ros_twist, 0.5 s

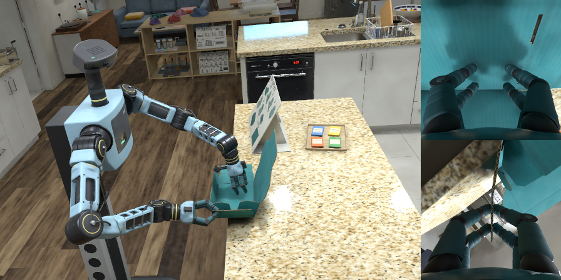R 474 -206 1002, 97 15 -20, 0 81 59, 0, tips 19 -4 129, 19 8 129, -19 8 128, -19 -5 127. L 563 56 937, 20 0 -98, 2 100 0, 44, tips 19 30 131, 19 -30 131, -19 -30 131, -19 30 131. Base. Camera 649 -1441 1969, -12 88 -46, 99 8 -10

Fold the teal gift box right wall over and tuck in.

right_twist: {linear: {x: 0.000, y: 0.089, z: 0.043}, angular: {x: -1.01, y: -0.01, z: -0.01}}
right_gripper: {position: 0.000}
right_thumb: {thumb_x: 0.000, thumb_y: 0.000, thumb_z: 0.000}
right_index: {index_x: 0.000, index_y: 0.000, index_z: 0.000}
right_middle: {middle_x: 0.000, middle_y: 0.000, middle_z: 0.000}
right_ring: {ring_x: 0.000, ring_y: 0.000, ring_z: 0.000}
left_twist: {linear: {x: 0.000, y: 0.000, z: 0.000}, angular: {x: 0.00, y: 0.00, z: 0.00}}
left_gripper: {position: 0.049}
left_thumb: {thumb_x: -0.002, thumb_y: 0.001, thumb_z: 0.000}
left_index: {index_x: 0.000, index_y: 0.000, index_z: 0.000}
left_middle: {middle_x: 0.000, middle_y: 0.000, middle_z: 0.000}
left_ring: {ring_x: 0.000, ring_y: 0.000, ring_z: 0.000}
cmd_vel: {linear: {x: 0.000, y: 0.000}, angular: {z: 0.000}}
